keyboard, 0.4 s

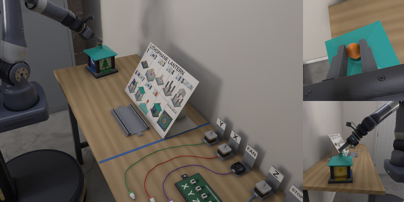R -267 653 1449, 63 68 38, 51 0 -86, 22. Base. Camera 850, 3 59 80, 100 -5 0

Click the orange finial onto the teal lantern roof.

> f8 x10
